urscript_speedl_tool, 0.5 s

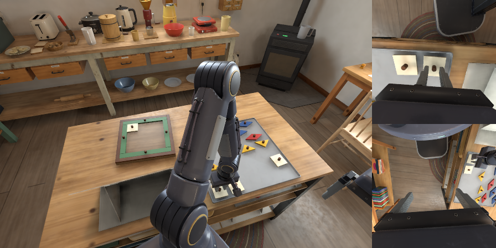R 356 404 113, 0 100 0, -47 0 88, 110. L 152 761 341, -1 100 0, -97 -1 -24, 27. Base. Head 62 46. Camera 803, 0 72 69, 100 0 0

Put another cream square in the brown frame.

speedl(in_tool([0.000, 0.000, 0.000, 0.00, 0.00, 0.00]), a=5) # right
rq_move(0) # right
speedl(in_tool([0.000, 0.000, 0.019, 0.01, 0.01, 0.00]), a=5) # left
rq_move(237) # left
set_base([0.000, 0.000, 0.000])
set_head([0.00, 0.00])
